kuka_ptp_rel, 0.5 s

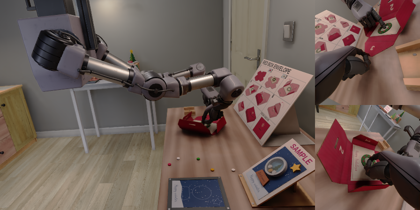R joints 54 -15 37 24 -99 -95, 592 -40 15, -1 -8 -100, -36 93 -7, 0, tips 33 78 95, 26 110 122, 5 40 64, -11 38 58, -27 37 54. L joints 44 4 55 42 -84 -73, 650 194 4, 7 -6 -100, -32 94 -8, 0, tips 33 -78 94, 26 -109 122, 5 -40 64, -11 -37 59, -27 -36 55. Torso joints 490. Base. Camera 315 -911 456, 3 94 -33, 99 -7 -10

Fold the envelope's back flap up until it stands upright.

R: GRIP(0.2)
L: PTP_REL {A1 -0.17, A2 -0.12, A3 0.97, A4 -0.13, A5 -0.55, A6 0.59}
L: SET_index({index_x -0.2, index_y -2.7, index_z -0.3})
